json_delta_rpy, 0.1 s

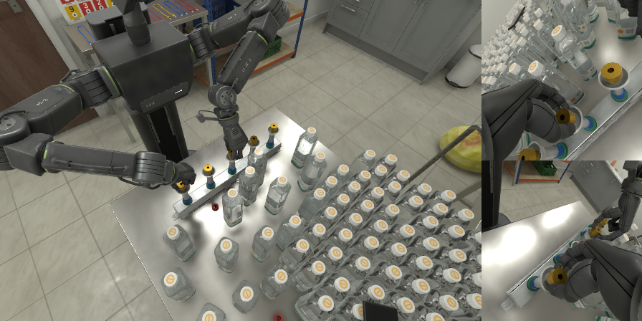R 447 -142 171, 3 -15 -99, -23 96 -15, 21, tips 12 23 104, 20 56 105, 6 57 105, -8 33 50, -18 33 45. L 448 57 170, -15 2 -99, -98 10 15, 21, tips 14 -22 104, 20 -55 105, 5 -56 105, -8 -33 50, -18 -33 45. Base. Camera 831 -242 823, -43 38 -82, 64 77 3

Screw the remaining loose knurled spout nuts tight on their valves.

{"right": {"position": {"x": -0.1, "y": 0.7, "z": -0.2}, "rotation": {"roll": 0.0, "pitch": 0.1, "yaw": -12.3}, "grip": 0.08}, "left": {"rotation": {"roll": 0.1, "pitch": -0.1, "yaw": -12.4}, "grip": 0.08, "thumb": {"thumb_x": 0.1, "thumb_y": -1.1, "thumb_z": -1.2}, "middle": {"middle_x": 0.0, "middle_y": 1.0, "middle_z": -1.0}, "ring": {"ring_x": 0.0, "ring_y": -1.0, "ring_z": -0.7}}}
